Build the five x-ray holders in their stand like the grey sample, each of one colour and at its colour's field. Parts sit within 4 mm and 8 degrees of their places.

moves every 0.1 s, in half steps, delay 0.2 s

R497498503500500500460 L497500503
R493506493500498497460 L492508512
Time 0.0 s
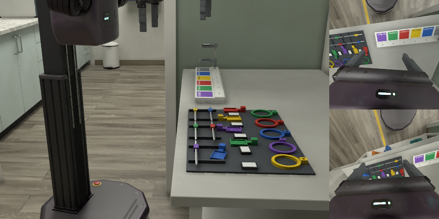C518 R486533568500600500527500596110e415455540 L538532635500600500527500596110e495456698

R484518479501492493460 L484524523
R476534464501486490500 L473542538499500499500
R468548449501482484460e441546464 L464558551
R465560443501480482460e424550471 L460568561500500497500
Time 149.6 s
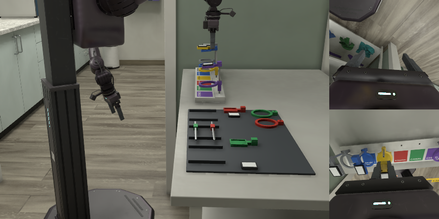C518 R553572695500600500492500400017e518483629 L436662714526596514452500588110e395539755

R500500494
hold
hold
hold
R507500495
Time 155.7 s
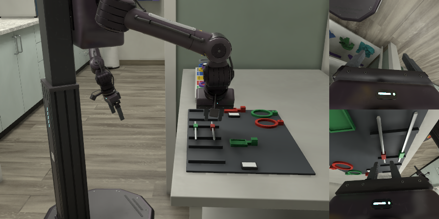C518 R537602542504582558400500506032e466515513 L436662714526596514452500588110e395539755

hold
R497498503
hold
R497496503
hold
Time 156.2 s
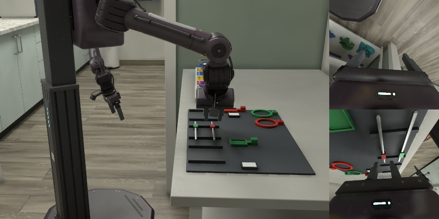C518 R537602542504582557400500506032e466514513 L436662714526596514452500588110e395539755

hold
hold
R499518501e508510500
R499538501e514510502
R500540500e514508502
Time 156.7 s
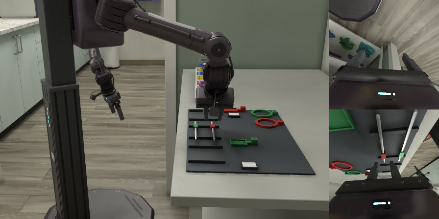C518 R537602542504582557400500506032e466514513 L436662714526596514452500588110e395539755

R499534499
R497518500
hold
hold
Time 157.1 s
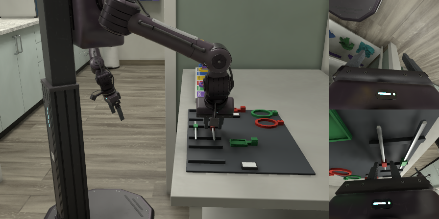C518 R537610542503582558400500506032e468517513 L436662714526596514452500588110e395539755

R497498500500500500468
hold
hold
hold
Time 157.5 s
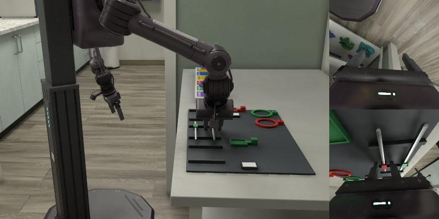C518 R537611542504582558400500506032e469517513 L436662714526596514452500588110e395539755

hold
hold
hold
hold
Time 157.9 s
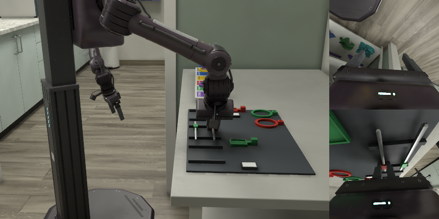C518 R537611542503582558400500506013e469517513 L436662714526596514452500588110e395539755

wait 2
R500476503499500499500
R503452508
R514442526497498497500
R527440547496494496500
R541438562491492495500e519506503
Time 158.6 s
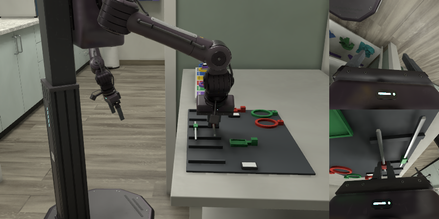C518 R537606543504582557400500506013e467516513 L436662714526596514452500588110e395539755

R547438570491492492500e527504503
R548436574493492493500e541486505
R547438576493492493500e550482508
R547438576491492492500
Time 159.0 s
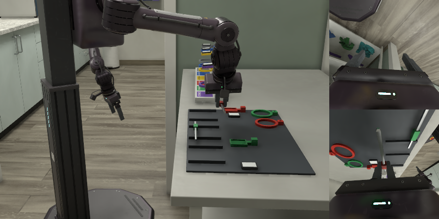C518 R546593556505585553400505501013e470516513 L436662714526596514452500588110e395539755

R546438577490492491500
R540442580488488489500
R535446586487486488500
R526452592484484485500
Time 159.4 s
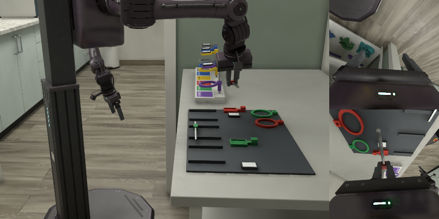C518 R557579572507588547401511494013e482513515 L436662714526596514452500588110e395539755

R519458597481482482500
R512462599479480481500
R505468597478480480500
R498476593478478480500e572474558
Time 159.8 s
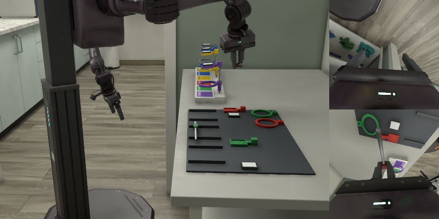C518 R563569592511592536404520480013e498510522 L436662714526596514452500588110e395539755

R494482589478478480500e571470565
R491484587476478478500e566464570
R486490585476478478500e563454582
R484492583478478480500e552434588
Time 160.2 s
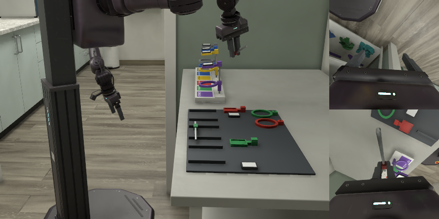C518 R564564613521595523412529461013e514505534 L436662714526596514452500588110e395539755

R481496580478478480500e542426596
R480498574478478480500e533428606
R482502573478478480500e523432614
R484506570478478480500e511434624
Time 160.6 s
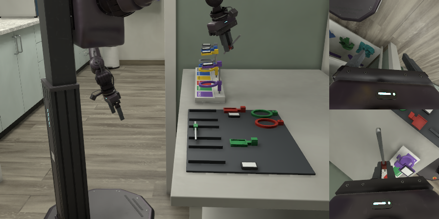C518 R561562632533594511426533442013e525492553 L436662714526596514452500588110e395539755

R484510567478478480500e498438629
R486514563478478480500e487448629
R488518560476478478500e484468627
R491524554476478478500e486494618
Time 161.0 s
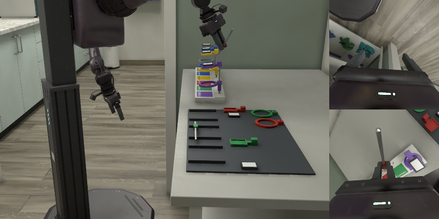C518 R558564648547588501442531425013e528477579 L436662714526596514452500588110e395539755

R494530551478478480500e486512610
R496536545478478480500e488528598
R497542541478478480500e488542592
R500548535478478480500
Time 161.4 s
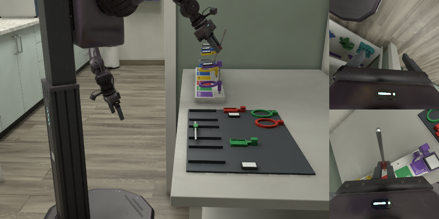C518 R556569661561579494460524411013e524473605 L436662715526596514452500588110e395539755

R501554531478478480500
R502560524478478480500
R505562518479480481500
R506552511484484485500
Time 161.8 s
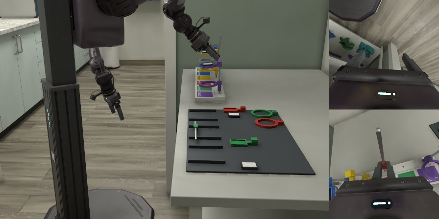C518 R557580670573568492479512403013e521483624 L436662715526596514452500588110e395539755

R504538504488488489500
R501520499494494495500
R500506497
hold
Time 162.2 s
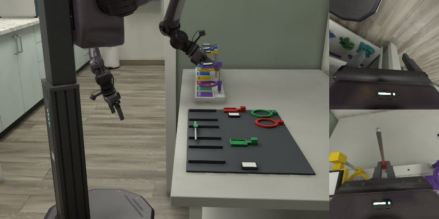C518 R558592673581558494492501400013e517494635 L436662715526596514452500588110e395539755

hold
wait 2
R500498494
R501498493
hold
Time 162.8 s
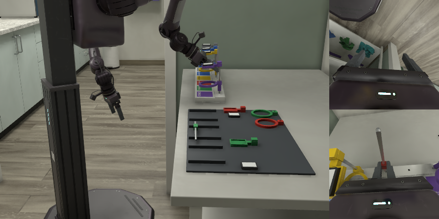C518 R558593673582557494492500400013e517495636 L436662715526596514452500588110e395539755

hold
hold
R499506499
R499514499
R497516497
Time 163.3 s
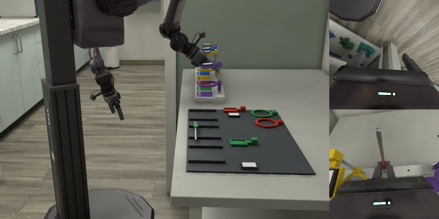C518 R558593672582557494492500400013e517495636 L436662715526596514452500588110e395539755

R498514496
R500516497
R500520497
R499522499
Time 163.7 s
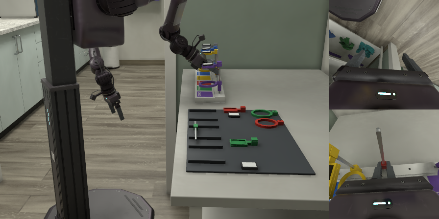C518 R558596673582557494492500400013e517497636 L436662715526596514452500588110e395539755

R499522499
hold
R497502497500500500500
hold
